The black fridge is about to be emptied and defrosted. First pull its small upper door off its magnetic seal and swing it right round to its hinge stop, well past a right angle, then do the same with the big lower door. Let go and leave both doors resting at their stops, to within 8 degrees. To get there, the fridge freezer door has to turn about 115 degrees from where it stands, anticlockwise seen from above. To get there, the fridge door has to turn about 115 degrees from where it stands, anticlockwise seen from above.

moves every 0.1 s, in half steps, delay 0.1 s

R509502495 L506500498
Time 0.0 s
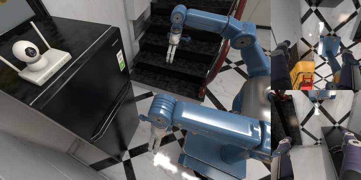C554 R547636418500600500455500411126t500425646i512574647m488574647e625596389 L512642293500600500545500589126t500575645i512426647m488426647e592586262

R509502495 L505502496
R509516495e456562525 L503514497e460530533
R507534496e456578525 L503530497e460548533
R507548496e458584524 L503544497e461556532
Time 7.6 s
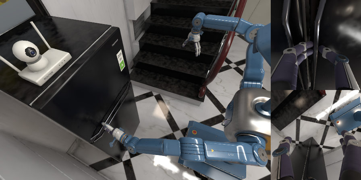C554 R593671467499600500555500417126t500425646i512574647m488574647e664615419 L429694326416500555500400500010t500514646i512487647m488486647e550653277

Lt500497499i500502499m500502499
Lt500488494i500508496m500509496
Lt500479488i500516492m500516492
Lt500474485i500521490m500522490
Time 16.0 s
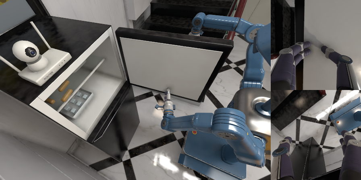C554 R593671467499600500555500417126t500425646i512574647m488574647e664615419 L537683380513501599500400501026t500522645i512479647m488479647e580619296

L514500558
L512500552502500499500
L511498548502502499500
L509498542
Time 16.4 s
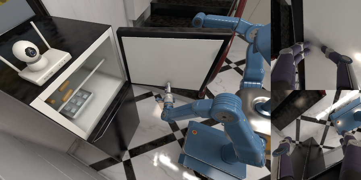C554 R593671467499600500555500417126t500425646i512574647m488574647e664615419 L539683392514500599499400500026t500522645i512479647m488479647e585622310

L505498537503502500500
L504500533
L503500526500502500500
L502498524500502500500
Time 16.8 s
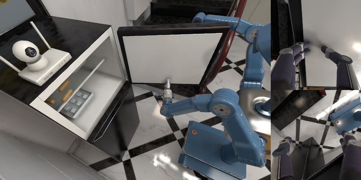C554 R593671467499600500555500417126t500425646i512574647m488574647e664615419 L540683399515499599499400499026t500522645i512479646m488479647e587625317

L501498520500502500500
L501498514500502500500
L502498512
L501498507
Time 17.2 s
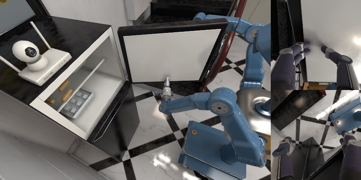C554 R593671467499600500555500417126t500425646i512574647m488574647e664615419 L539683403517500599499400500026t500522645i512479647m488479647e587627319

L503498503
hold
hold
L506498498500502500500
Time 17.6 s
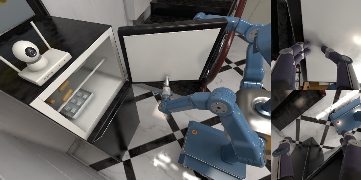C554 R593671467499600500555500417126t500425646i512574647m488574647e664615419 L539683404517500599499400500026t500522645i512479646m488479647e587627319

L501498494500500500500
L479504474502492499500
L454510450502482499500
L437518433502478499500
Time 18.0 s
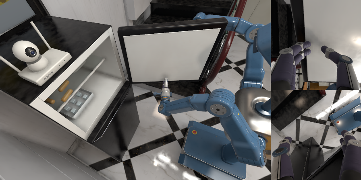C554 R593671467499600500555500417126t500425646i512574647m488574647e664615419 L533685398511499599499400499026t500522645i512479647m488479647e583626315

L431520425503476500500
L431522425503474500500
L434522425500472500500
L432520424500468500500
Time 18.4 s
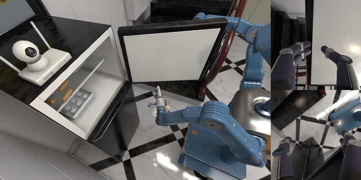C554 R593671467499600500555500417126t500425646i512574647m488574647e664615419 L515690381489497599499400497026t500522645i512479647m488479647e572627299

L434520425502468499500
L432522424502468499500
L432522424500468500500
L432520426500466500500
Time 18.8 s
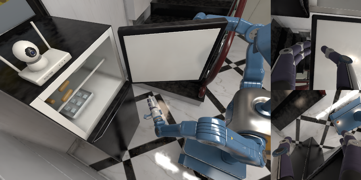C554 R593671467499600500555500417126t500425646i512574647m488574647e664615419 L499695364466496594499400496026t500522645i512479647m488479647e565630284

L431518425500466500500
L431518425500466500500
L431518425499468498500
L429520426499468498500
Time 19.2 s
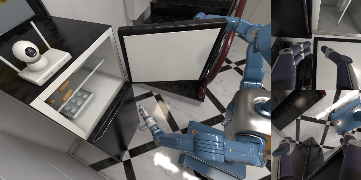C554 R593671467499600500555500417126t500425646i512574647m488574647e664615419 L485699351447497585500400496026t500522645i512479647m488479647e560635273

L429518426497468500500
L429516429497468500500
L426516431499468498500
L423516434499470498500
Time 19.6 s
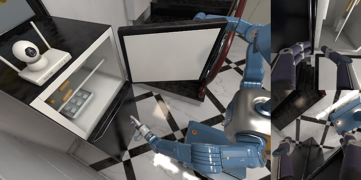C554 R593671467499600500555500417126t500425646i512574647m488574647e665615419 L469704335429498571500400497026t500522645i512479647m488479647e557640267

L421516435497472500500
L418516441497476500500
L419514448497478500500
L420510462497480500500
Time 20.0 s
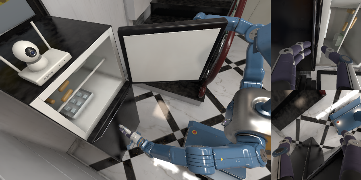C554 R593671467499600500555500417126t500425646i512574647m488574647e665615419 L450708322418499557500400499026t500522645i512479647m488479647e553648267

L425506478497482500500
L433500503497488500500
L444496523500492500500
L462496529
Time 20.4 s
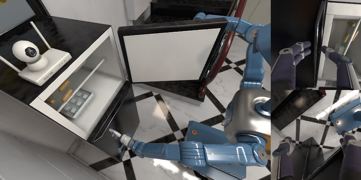C554 R593671467499600500555500417126t500425646i512574647m488574647e665615419 L434709321413500550500400500026t500522645i512479647m488479647e549656276

L473496524
L484494515
L494496508
hold
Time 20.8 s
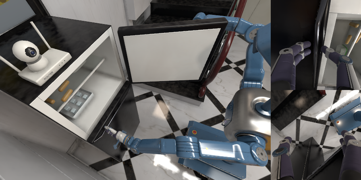C554 R593671467499600500555500417126t500425646i512574647m488574647e665615419 L429709325413500549500400500026t500522645i512479647m488479647e548660281

hold
hold
Lt500495500i500505500m500505500
hold
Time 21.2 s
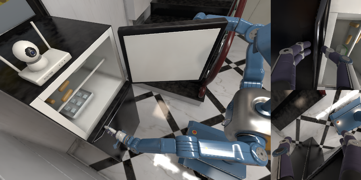C554 R593671467499600500555500417126t500425646i512574647m488574647e664615419 L429709326413500549500400500024t500521645i512480647m488480647e547661281

Lt500495500i500505500m500505500
Lt500495500i500505500m500505500
Lt500495500i500505500m500505500
Lt500495500i500505500m500505500
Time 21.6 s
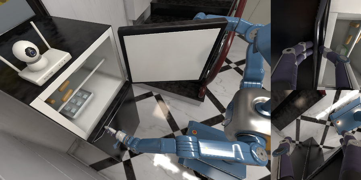C554 R593671467499600500555500417126t500425646i512574647m488574647e664615419 L429709326413500549500400500012t500515645i512486647m488486647e548661281

Lt500495500i500505500m500501500
Lt500492496i500507497m500507497
Lt500482490i500514493m500515493
Lt500476486i500520490m500521490
hold
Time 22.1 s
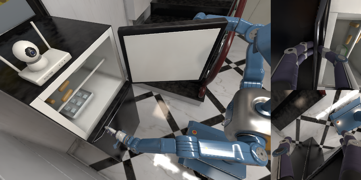C554 R593671467499600500555500417126t500425646i512574647m488574647e664615419 L429709326413500549500400500007t500512645i512488646m488488646e547661281

hold
L516496492498502501500t500477487
L524496488
L530496486500502500500
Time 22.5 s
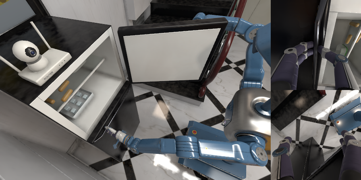C554 R593671467500600500555500417126t500425646i512574647m488574647e664615419 L429709325413500550500400500007t500512645i512488646m488488646e548660280

L537496482500504500500
L550496480500504500500
L561496476500504500500
L571498476500504500500
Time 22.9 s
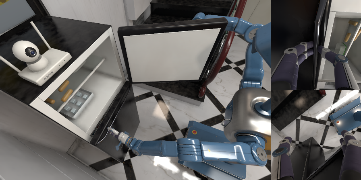C554 R593671467499600500555500417126t500425646i512574647m488574647e665615419 L437709322415500552500400500006t500511644i512489646m488488646e550654275

L576498476500504500500
L582498480500506500500
L587498483
L592498487500504500500m500521490
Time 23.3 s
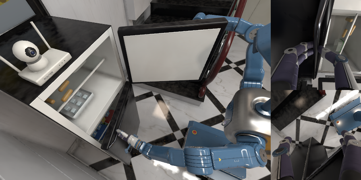C554 R593671467500600500555500417126t500425646i512574647m488574647e664615419 L453709319416500554500400500006t500512644i512490645m488488647e554646263

L592496489500506500500
L586496494i500516493
L574496499t500482491i500512496m500516493
L557496500498504501500t500494497i500504499m500505498
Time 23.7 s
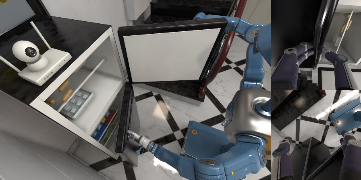C554 R593671467499600500555500417126t500425646i512574647m488574647e664615419 L473709317417501556499400500006t500512645i512490644m488489646e560643251

L544496500t500501500i500499501m500499500
L526496500t500503500i500497501m500496500
Lt500504500i500495501m500494500
Lt500508500i500491501m500491500
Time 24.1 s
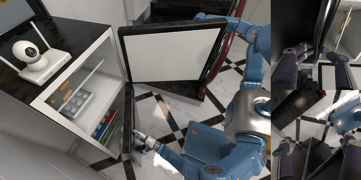C554 R593671467499600500555500417126t500425646i512574647m488574647e664615419 L477709318418501557499400500012t500516645i512487645m488485647e561643247

Lt500506500i500489501m500494500
Li500491501
Li500497501
Lt500501501
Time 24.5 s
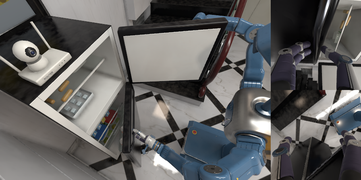C554 R593671467499600500555500417126t500425646i512574647m488574647e664615419 L477709318418500557499400500026t500521645i512477646m488479647e561643247

L510498487503504503500
L523500474506512508500
L533512455509516511500i500501500
L539530437513518513500
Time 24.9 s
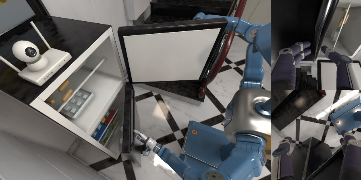C554 R593671467499600500555500417126t500425646i512574647m488574647e664615419 L481710315422494563504400496027t500522646i512478647m488479647e563650237

L538546423514518514500
L529554412514518514500
L517550401512518511500
L506544397506518508500
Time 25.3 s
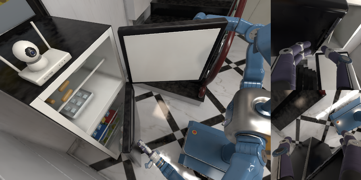C554 R593671467499600500555500417126t500425646i512574647m488574647e664615419 L486721298432480571513402484026t500522646i512479646m488479647e566669222

L493530397501516504500
L477516400496512501500
L456502412493508498500
L437486433489504496500
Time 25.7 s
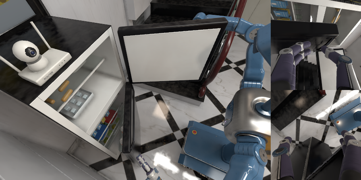C554 R593671467499600500555500417126t500425646i512574647m488574647e664615419 L480727277440480578512402485026t500522646i512479646m488479647e566674221

L422474461485500494500
L412466484482496494500
L411462505482496494500
L417460524483496495500
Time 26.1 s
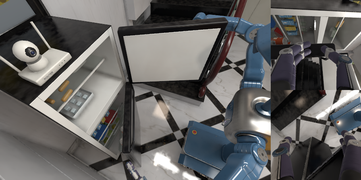C554 R593671467499600500555500417126t500425646i512574647m488574647e665615419 L461723272440492580509400497026t500522646i512479646m488479647e558672232

L428464541485498497500
L445470553486500499500
L466476559490502500500
L490484554493506501500
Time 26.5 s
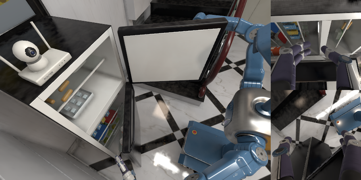C554 R593671467499600500555500417126t500425646i512574647m488574647e665615419 L448717283441501581508400506026t500522646i512479646m488479647e552671244

L515492544494512499500
L540498527496518498500
L563504513497522500500
L578506501500526500500
